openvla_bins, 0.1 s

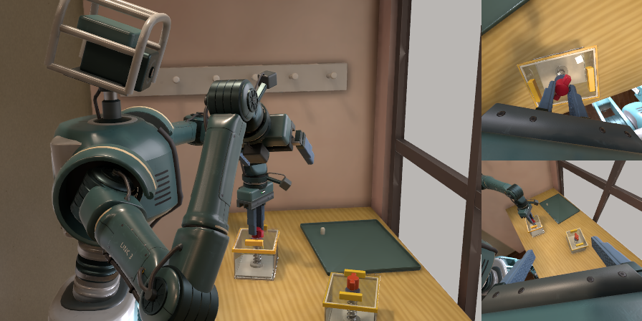R 65 -5 1024, 37 40 84, 92 -3 -39, 110. L 42 183 1539, 2 97 25, -57 22 -79, 25. Base. Camera 684, -2 -97 -25

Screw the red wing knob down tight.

128 128 128 128 128 128 255 128 128 128 130 168 138 44 128 128 128
